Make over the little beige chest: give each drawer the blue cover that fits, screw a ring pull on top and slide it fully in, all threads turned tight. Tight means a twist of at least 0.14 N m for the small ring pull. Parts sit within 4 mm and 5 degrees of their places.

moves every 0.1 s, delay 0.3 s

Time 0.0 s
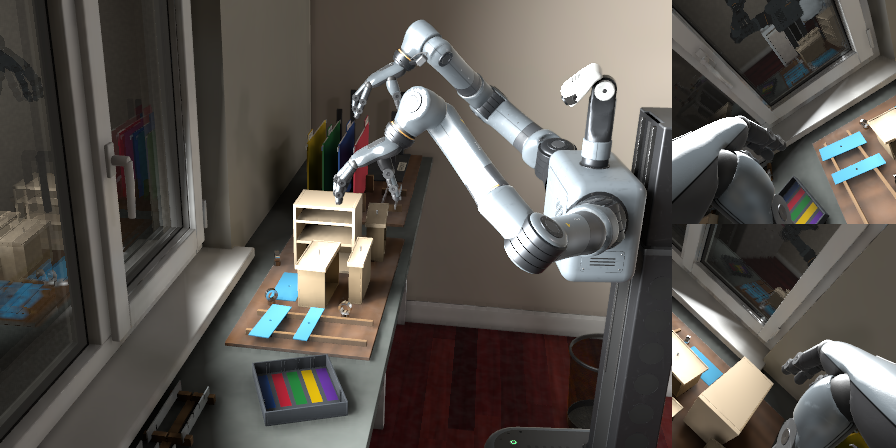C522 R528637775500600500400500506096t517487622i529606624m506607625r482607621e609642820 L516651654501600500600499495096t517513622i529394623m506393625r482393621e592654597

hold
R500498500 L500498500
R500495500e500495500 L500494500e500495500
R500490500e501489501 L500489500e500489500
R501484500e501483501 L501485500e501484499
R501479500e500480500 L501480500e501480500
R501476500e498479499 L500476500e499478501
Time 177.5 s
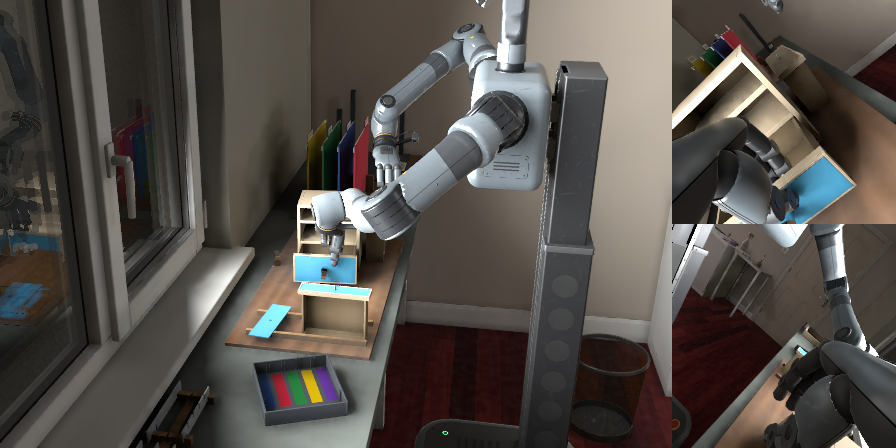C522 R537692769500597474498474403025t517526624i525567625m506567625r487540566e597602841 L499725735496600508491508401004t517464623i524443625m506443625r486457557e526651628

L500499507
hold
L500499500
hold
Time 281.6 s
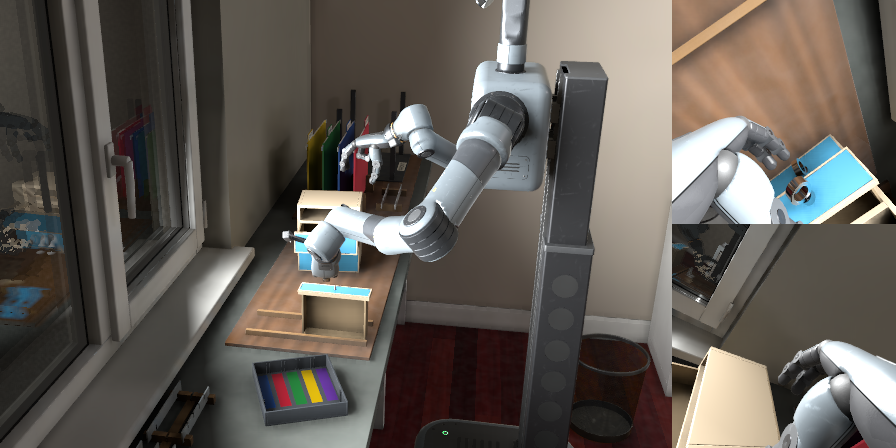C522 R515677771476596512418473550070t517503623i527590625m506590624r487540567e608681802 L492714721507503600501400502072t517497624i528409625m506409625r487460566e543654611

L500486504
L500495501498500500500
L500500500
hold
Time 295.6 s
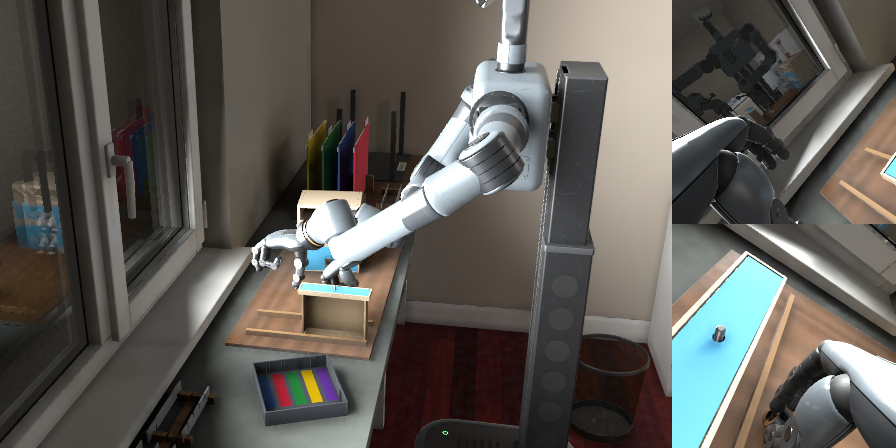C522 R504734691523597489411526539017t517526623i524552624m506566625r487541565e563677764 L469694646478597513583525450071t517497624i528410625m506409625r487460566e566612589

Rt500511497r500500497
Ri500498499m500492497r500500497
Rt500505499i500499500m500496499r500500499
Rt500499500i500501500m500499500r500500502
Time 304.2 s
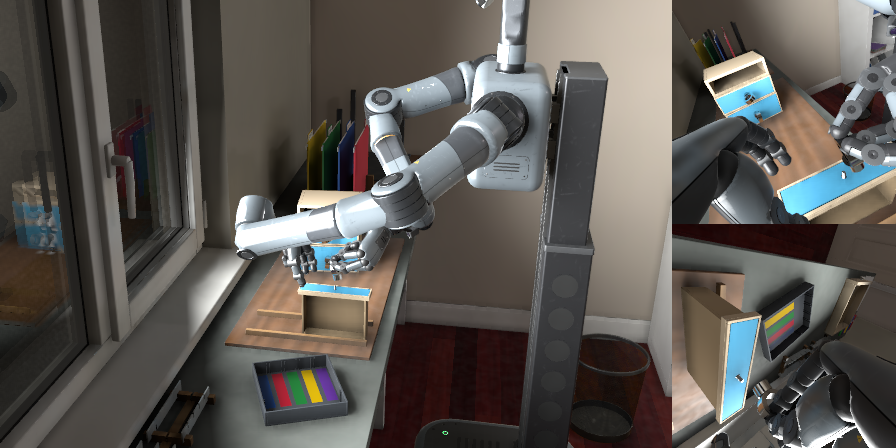C522 R499696669410536522495542409000t516535623i524549625m506554624r486542556e529631758 L482707673534594492479499402054t517488624i527418625m506418624r487460567e529639615

R500501501500493505500t506514495m500500499
hold
R500499499500500500500
R500499500i499490496
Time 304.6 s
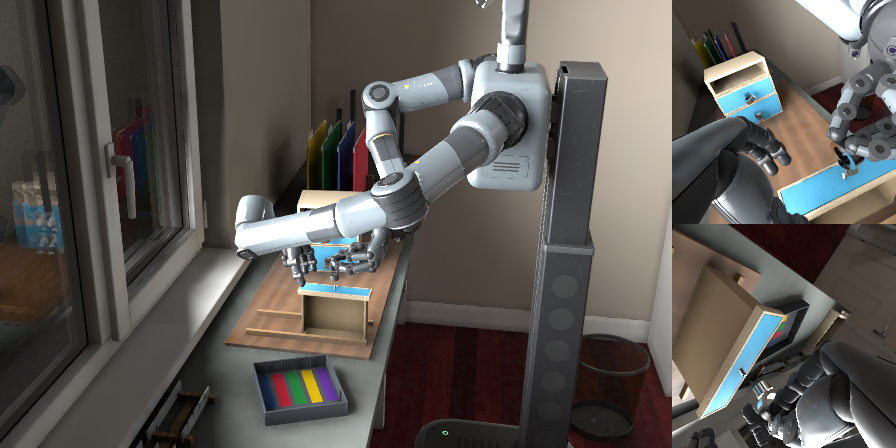C522 R499697670402521498512543411000t516535623i524549625m506554624r486542556e528628765 L482707673534594492479499402054t517488624i527418625m506418624r487460567e529639614

L500501500
L503508499500499501500
R500500500 L506515497501498501500
L507517497
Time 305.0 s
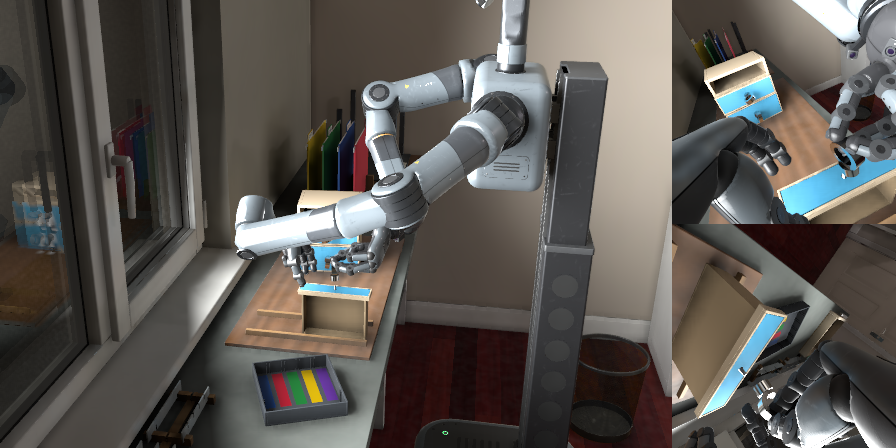C522 R499697670402521497512543411000t517536623i524550625m506554623r486542556e528628765 L482707673534594492479499402054t517488624i527418625m506418624r487460567e529639614

L506514498
L504508500
Rm500501501 L501503500
hold
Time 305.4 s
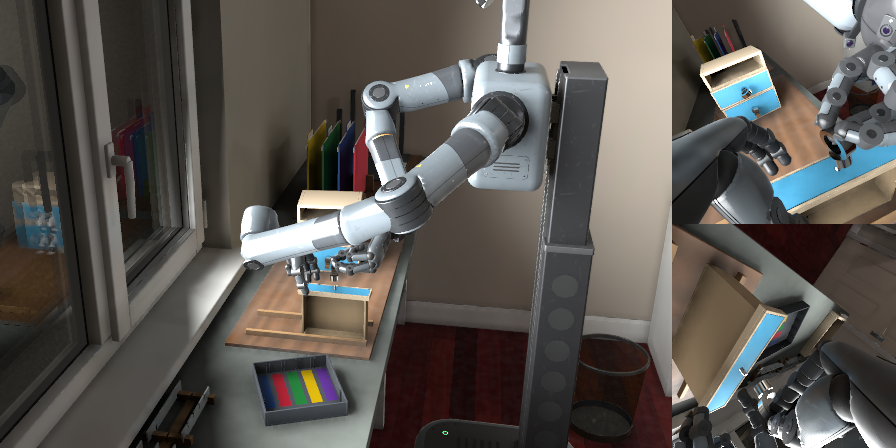C522 R499697670402521497512543411000t517536623i524550625m506554623r486542556e528628765 L484713671533594494480500402054t517488624i527418625m506418624r487460567e531641613

hold
Rt504510497i499491497m500502501r500501500 Lt500497500i500503500m500503500
Rt504509497 Lt500495500i500505500m500505500
Ri499490496
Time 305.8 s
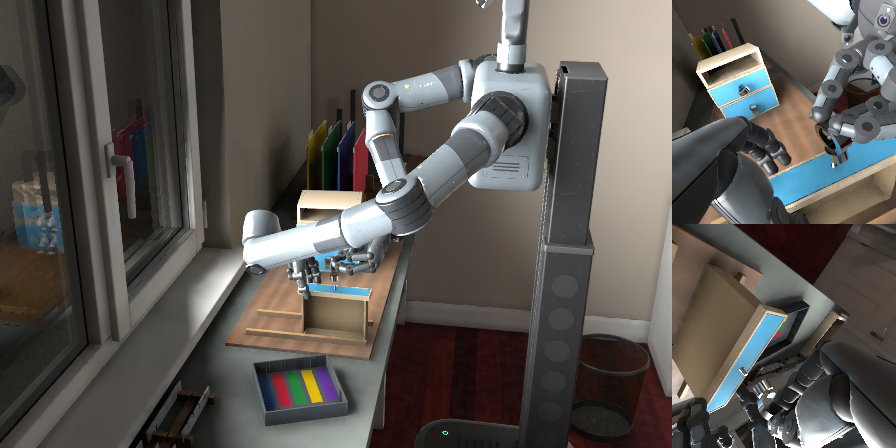C522 R499697670402521498512543411000t517536623i524550625m506554624r486542556e528628765 L484714671533594493480500402054t517488624i527418625m506418624r487460567e531642613

Lt500496500i500505500m500505500
Lt500496500i500505500m500505500
Lt500496500i500505500m500505500
Lt500496500i500505500m500505500
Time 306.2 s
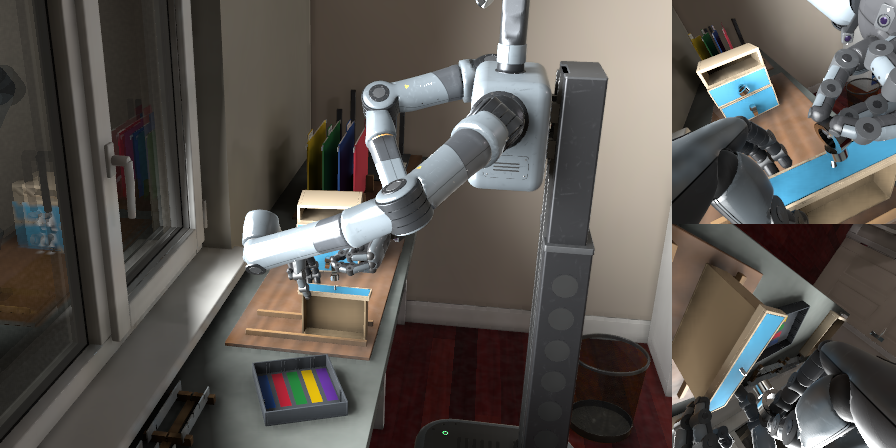C522 R499697670402521498512543411001t517534623i524548624m506555624r486543556e528628765 L484714671533594493480500402044t517484624i526423625m506423624r487460567e531642613

Lt500495499i500502499m500502499r500500499
Lt501479495i499509498m500508497r500500497
Lt503466489i499515496m500515494
Lt504463487i499518496m500517494r500500497
Lt504463487i498520495m500519493r500500497
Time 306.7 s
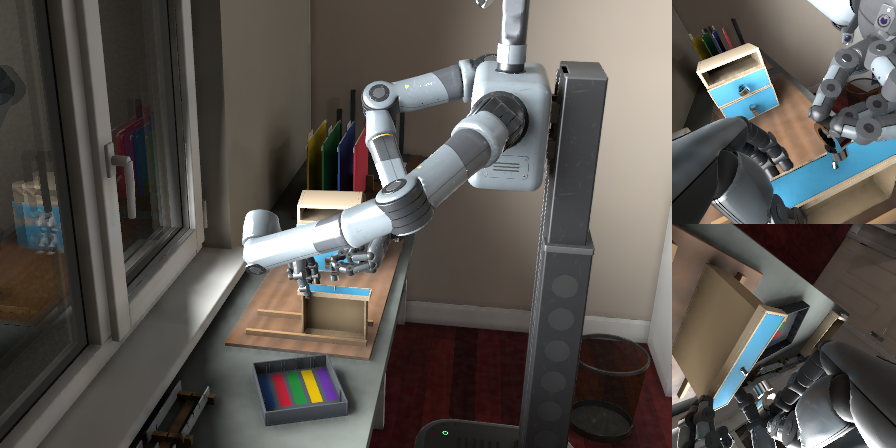C522 R499697670402521498512543411001t517534623i524548624m506555624r486543556e528628765 L484714671533594493480500402038t517481624i526427624m506427624r487460567e531642613

Lr500500497
Lt505464487r500500497
Lr500500497
hold
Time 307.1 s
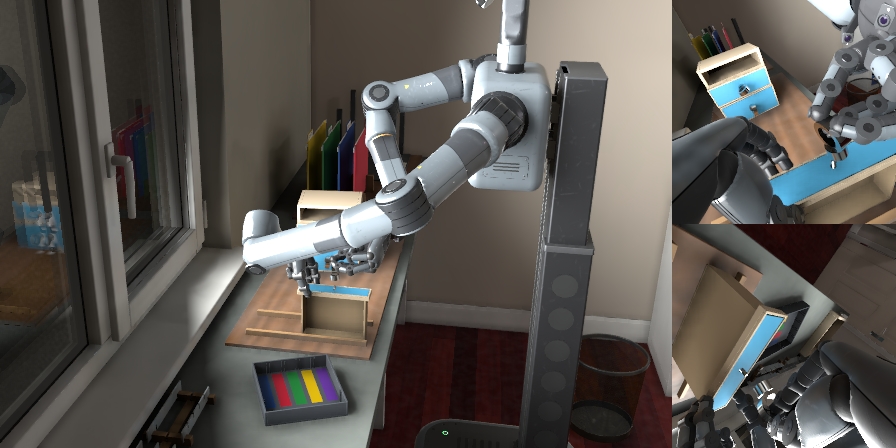C522 R499697670402521498512543411001t517534623i524548624m506555624r486543556e528628765 L484714671533594493480500402035t516479623i526427624m506427624r487460563e531642613

R500502500502500502500 Lt506463487r500499497
R501505500504500504500
R501506500504500504500
R500506501504500504500 Lr500499499
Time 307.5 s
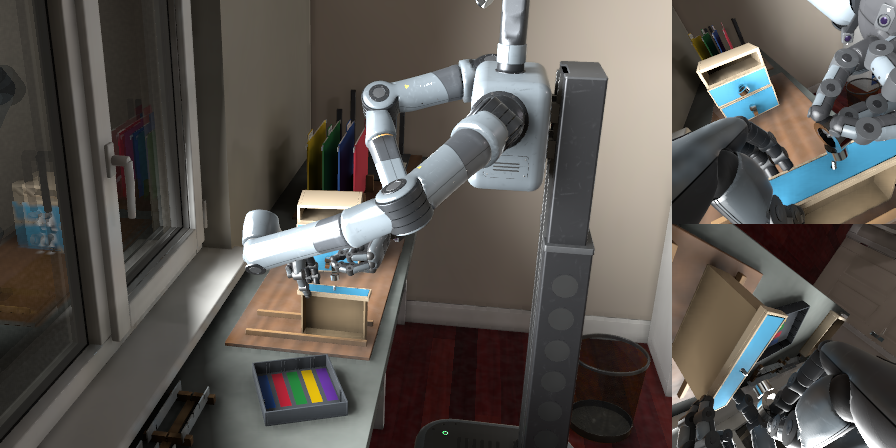C522 R499697670402521498512544411001t517534623i524548624m506555624r486543556e528628765 L484714671533594493480500402035t516479623i526427624m506427624r487460559e531642613

R500506501504500504500
R501506501504500504500
hold
hold
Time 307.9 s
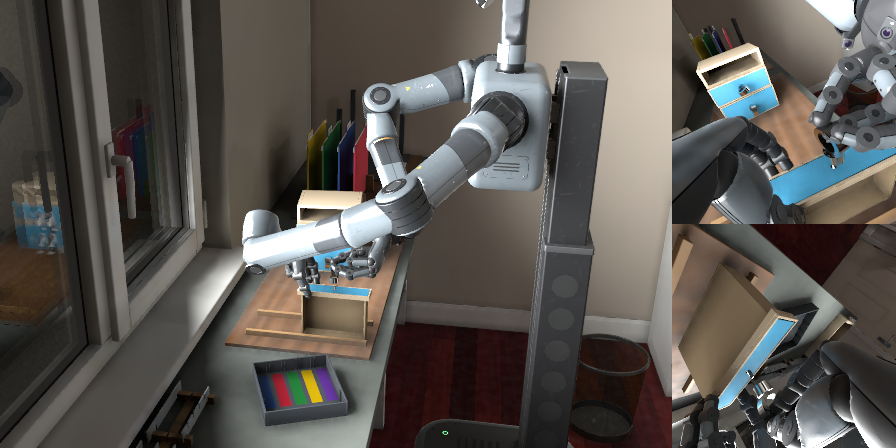C522 R499699670401516499509549413001t517534623i524548624m506555624r486543556e528629762 L484714671533594493480500402035t516479623i526427624m506427624r487459557e531642613

hold
R500501500
R500503500
R501504500
R501504500e502507502
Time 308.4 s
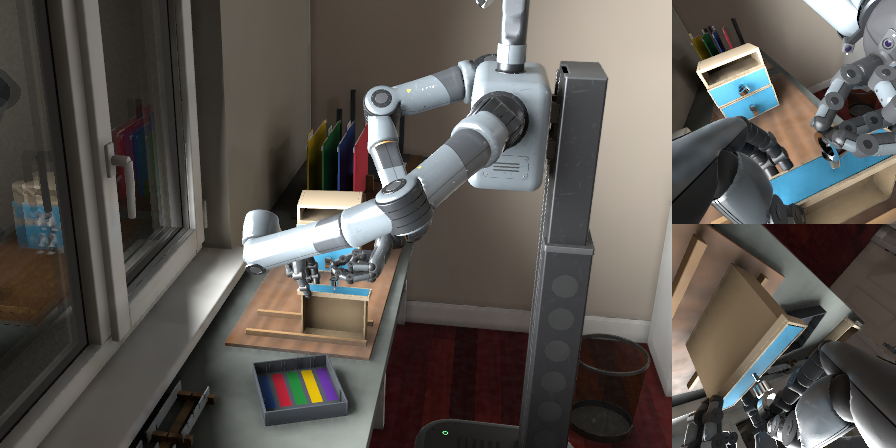C522 R499701670401513499507553415001t517534623i524548624m506555624r486543556e529630760 L484714671533594493480500402035t516479623i526427624m506427624r487458557e531642613

R500504500e502509504
R500500500t505513496e500499500
R501499501t505515496m500499500
hold
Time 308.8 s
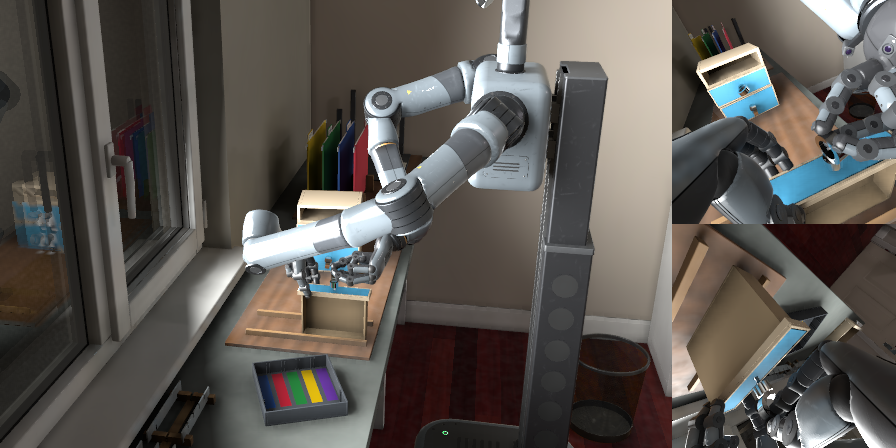C522 R499702670401512499507553415002t517533623i523547624m506555624r486543556e530633761 L484714671533594493480500402035t516479623i526427624m506427624r487458557e531642614

hold
hold
hold
hold
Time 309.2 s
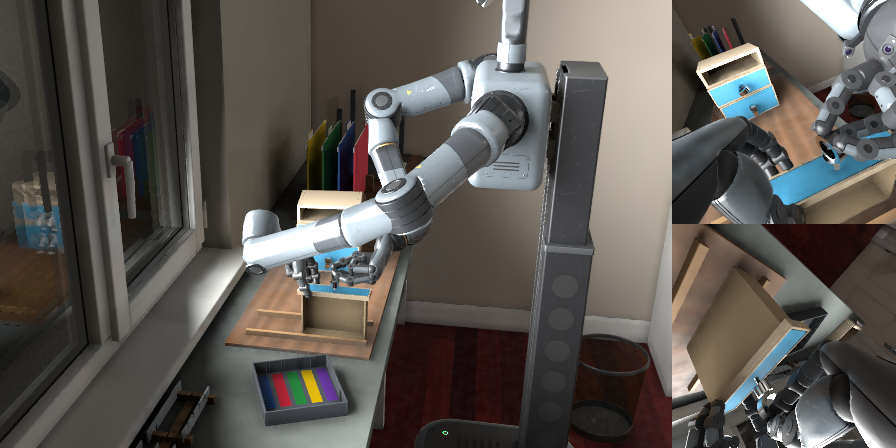C522 R499702670401513499508553415001t517534623i524548624m506555624r486543556e529632761 L484714671533594493480500402035t516479623i526427624m506427624r487458557e531642614

R500501500
R500502500
R500503500
R500503500e502509504
Rt505515495i499494497
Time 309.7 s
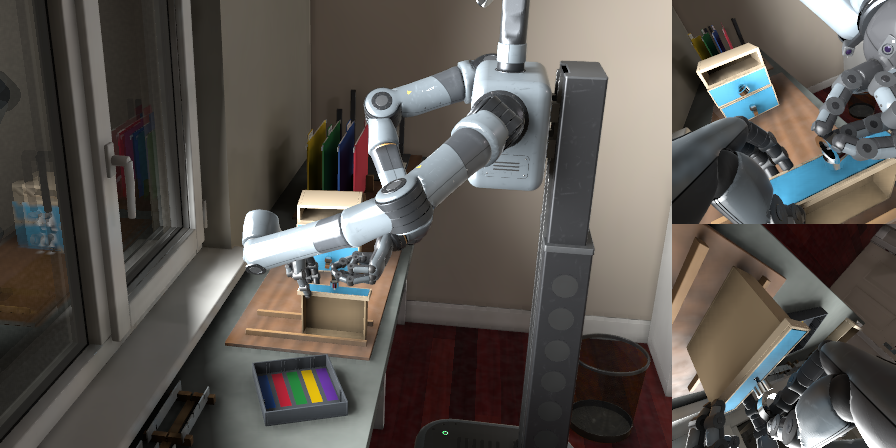C522 R499703670401513499507553415001t517534623i524548624m506555624r486543556e529632761 L484714671533594493480500402035t516479623i526427624m506427624r487458557e531642614

Ri499493497
Rt505517494i499491496m500499499
Ri499492497
Rt503508497i500501500m500504500
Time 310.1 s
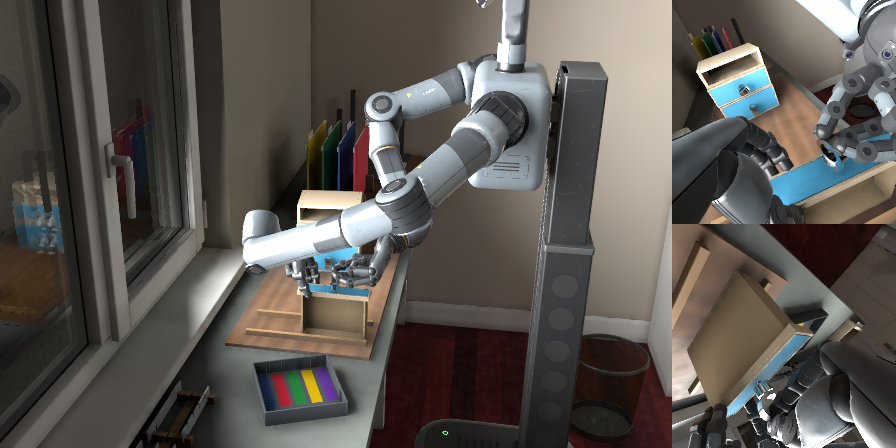C522 R500704670401513499508552415001t517534623i524548624m506555624r486543556e530634762 L484714671533594493480500402035t516479623i526428624m506427624r487458557e531642614

Rt499492500i500503501
Rt499491501i500503501 Lt507463486m500519494r500499500
Rt498488501i500503501m500503500
Rt498489500i500503501m500503500
Rt499494500i500503501m500503500
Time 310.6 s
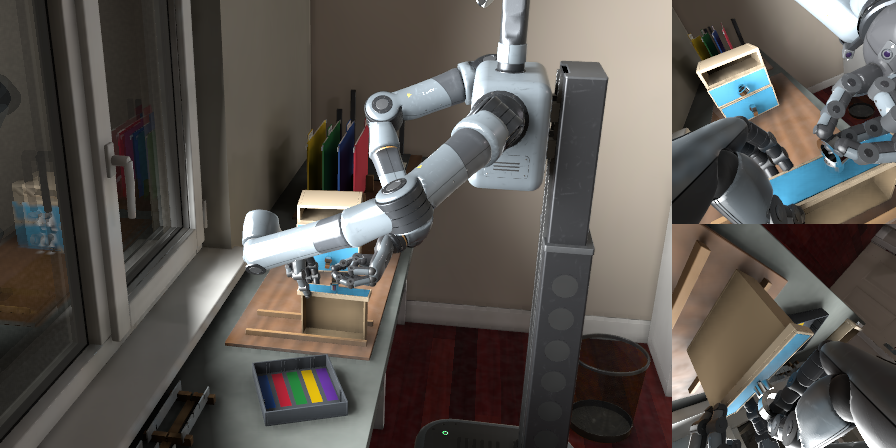C522 R500704670401513499508553415005t516531623i524549624m506557624r486543556e530634762 L484714671533594494480500402035t516479623i526428624m506427624r487458557e531642614

R500500500t500499500i500503501m500503500
Rt500501500i500503501m500503500
Ri500503501m500503500
Ri500503501m500503500
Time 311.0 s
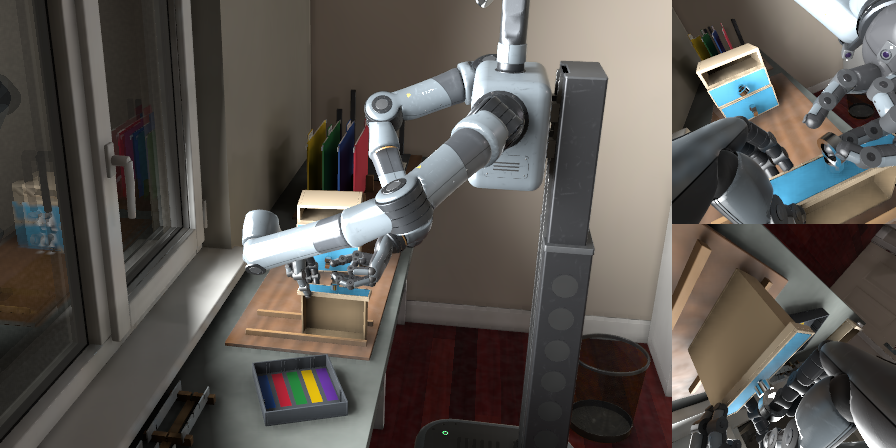C522 R499704670401513499507553415019t514520624i524551625m506560624r486543556e530634762 L484714671533594493480500402035t517479623i526428624m506428624r486457557e531642614

Rm500504500
Ri500503501m500504500
Rm500505501
Rm500505501
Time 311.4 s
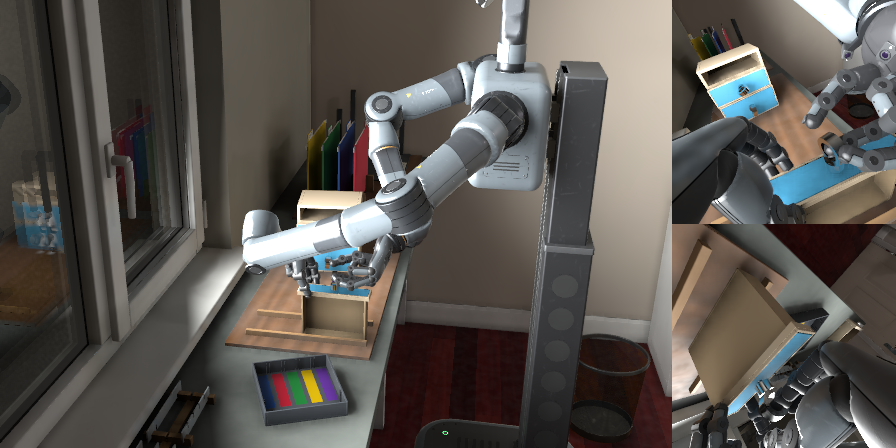C522 R499704670401513499507553415021t515521624i524552625m506564623r486543556e530634762 L484714671533594493480500402035t517479623i526428624m506428624r486457557e531642614

R503500501i500503501
R507501502m500502500
R510501502i500503501
R512500502i500503501
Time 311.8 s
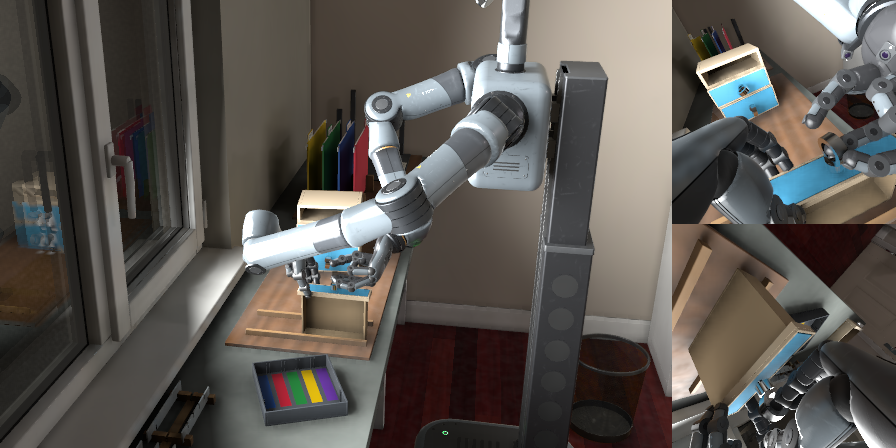C522 R499704670401513499507553415024t515521624i524553626m506570624r486543556e530634762 L484714671533594493480500402035t517479623i526428624m506428624r486457557e531642614

R514497501i500503501
R516493501i500503501
R512494500i500503501m500501500
R505497500i500503501
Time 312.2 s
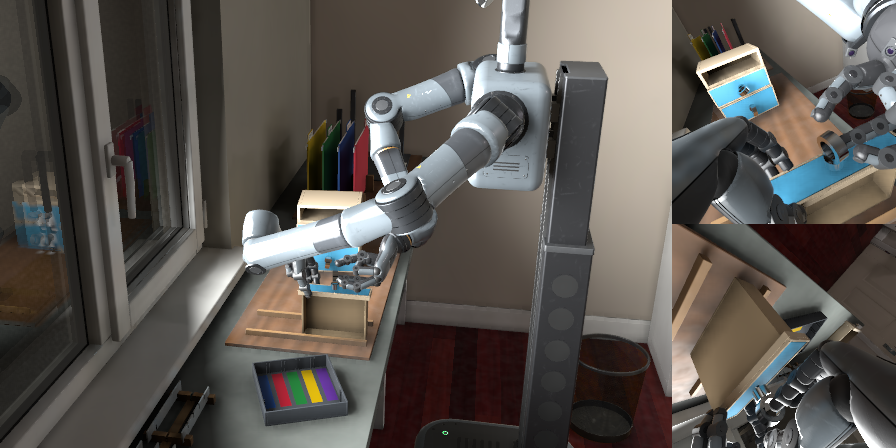C522 R504704671401513499508553415026t515521624i524556627m506571624r486543556e530635762 L484714671533594493480500402035t518479623i526427624m506428624r486457557e531642614

Ri500503501
Ri500503501
Rt502506500i500504500m500495500r500498505
R500493500t502500500i501511497m500501500r501497510
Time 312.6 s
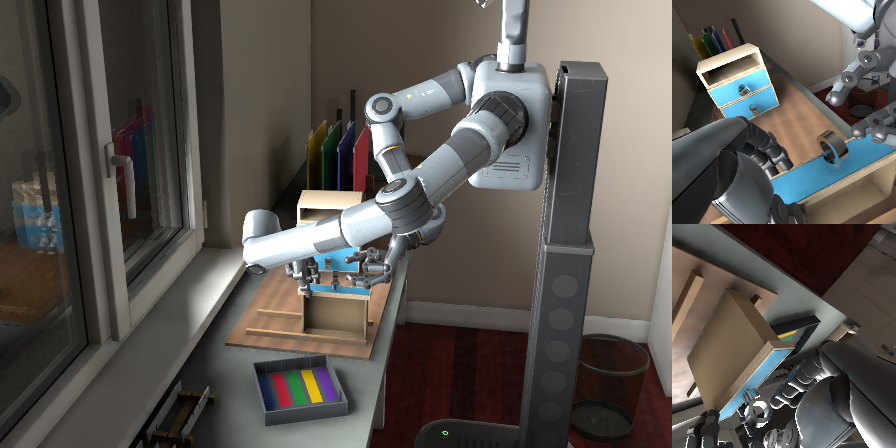C522 R508702671401513499508553415028t515521624i525560627m506572624r486543556e530635762 L484714671533594493480500402035t518479623i526427624m506428624r486457557e531642614

R501483500t502494500i502516497m500507500r500496508
R500482500500503497500t501486500i502518498m500514500r500499505 Lt503463486m500518493
R499488500500507492500t500483500i502519499m500516500r500500502e498493499
R499493499499512487500t500482500i502518500m500517500
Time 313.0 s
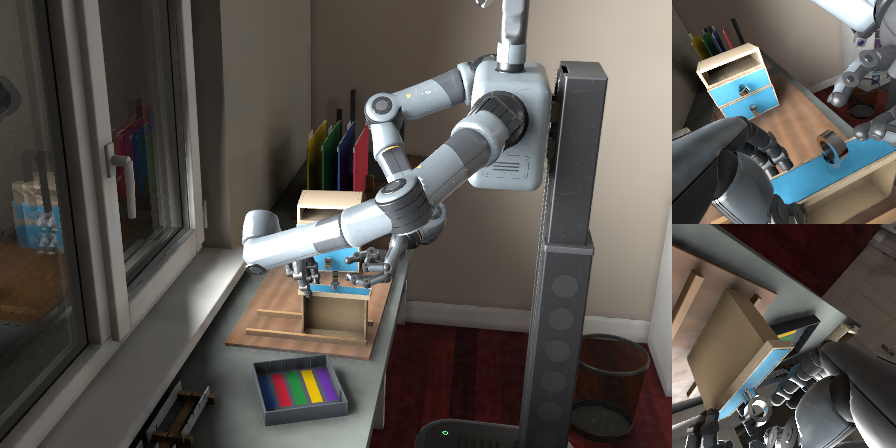C522 R508701671401513499508553415026t516524624i525564627m506570624r487541561e530635762 L484714671533594493480500402035t518479623i526427624m506428624r486457557e531642614

R498494499498517483500t500482500i502517500m500518500
R498495499496519480500t500484499i501513500m500516500
R497496499494520479500
R496497500492520479500i500504500
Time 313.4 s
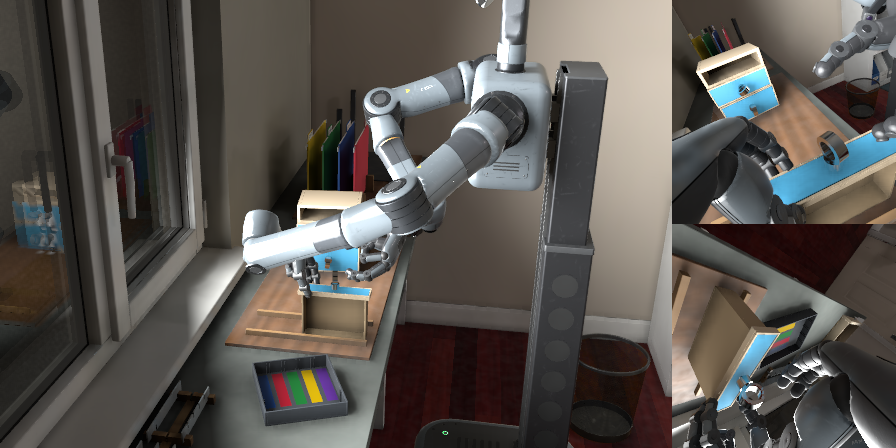C522 R508696671403524509505551414066t517506624i527588625m506588625r487540566e529632763 L484714671533594493480500402035t517479623i526427624m506428624r486457557e531642614

R495497501490520480500i500503500
R495497501489520481500
R495497502488520482500
R495498502486520484500e504511508
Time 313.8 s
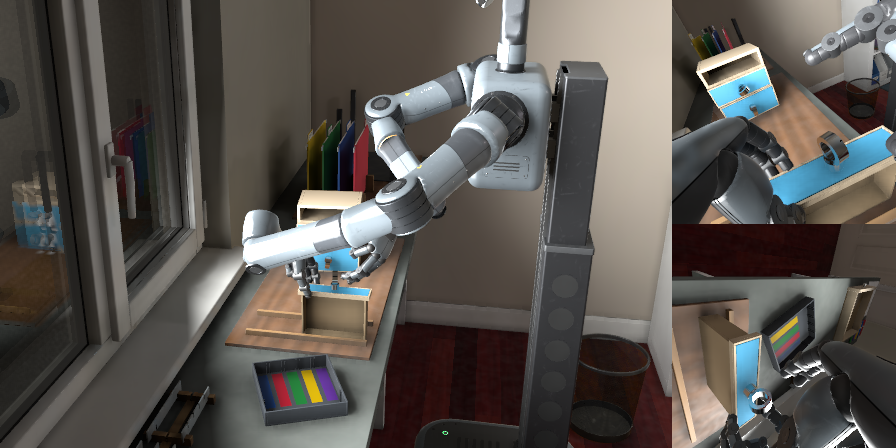C522 R507695672425557534491542410096t516490623i529602625m506604625r487540567e531639763 L484714671533594493480500402035t517479623i526427624m506428624r486457557e531642614

R495499503485520484500e505513511
R495499503484520485500
R495499504482520487500
R495499505481520489500
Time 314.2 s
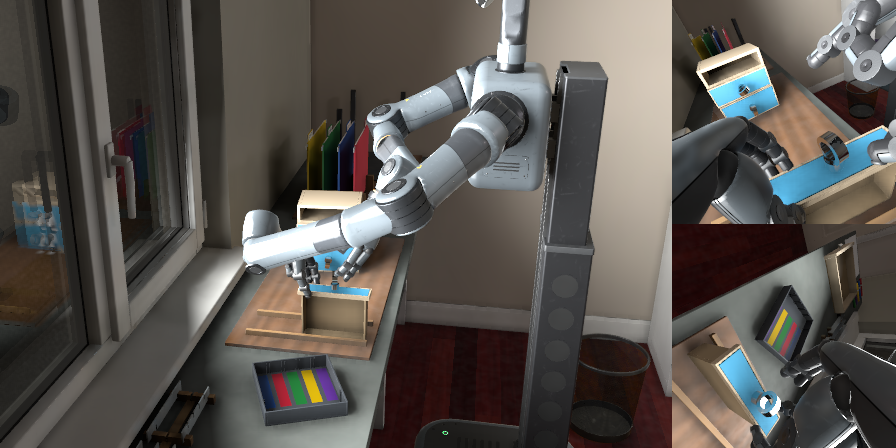C522 R506695673455581538473528408096t516490623i529602625m506604625r487540567e534645766 L484714671533594493480500402035t517479623i526427624m506428624r486457557e531642613

R495500505481520490500
R496500505481519492500
R497500505481518494500
R497500505484515496500
